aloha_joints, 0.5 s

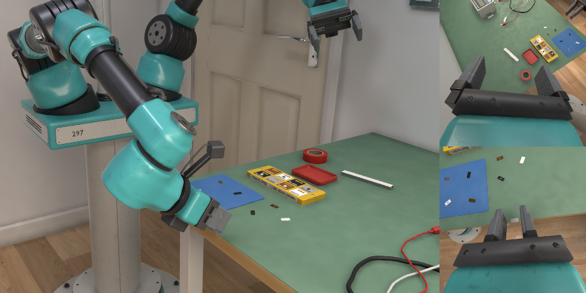R joints 4 70 47 35 71 71, 796 -149 34, -1 80 -60, 100 2 0, 28. L joints 13 15 107 66 23 57, 604 338 299, 76 -39 -52, -58 -77 -27, 94. Camera 1426 -602 442, -76 55 -34, 58 81 3
[0.228, 0.254, 1.873, 1.154, 0.401, 0.991, 1.00, 0.071, 1.226, 0.812, 0.618, 1.235, 1.239, 0.30]

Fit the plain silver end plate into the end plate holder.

[0.228, 0.254, 1.873, 1.153, 0.401, 0.991, 1.00, 0.172, 1.344, 0.647, 0.918, 1.459, 1.131, 0.30]
